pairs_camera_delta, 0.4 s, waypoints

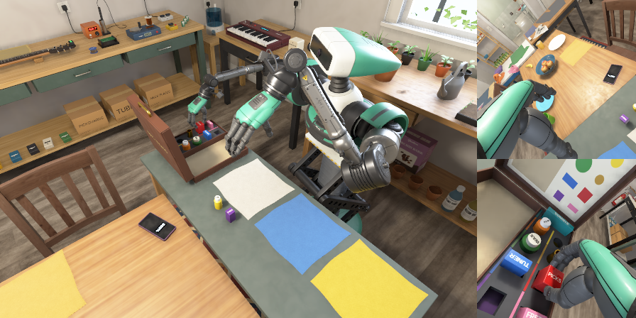R -199 -179 1459, 3 73 68, -79 43 -43, 31, tips 16 23 125, 24 69 125, 7 69 125, -10 43 56, -22 42 51. L 30 -48 743, 3 73 68, 89 -33 31, 96, tips 15 12 123, 21 -106 124, 4 -106 125, -13 -107 122, -28 -104 102. Base. Camera 1717, -4 -73 -68

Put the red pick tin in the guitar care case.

R: position x=+1 y=+7 z=+6 rotation rx=+0.0 ry=+0.0 rz=+0.1 grip=-15 thumb thumb_x=+1 thumb_y=+13 thumb_z=-2 index index_x=-1 index_y=-7 index_z=-2 middle middle_x=+0 middle_y=-6 middle_z=-2 ring ring_x=+0 ring_y=+0 ring_z=+0 little little_x=+1 little_y=-1 little_z=+1 | L: position x=+0 y=+0 z=+0 | base forward=+0 left=+0 turn_left=+0.0
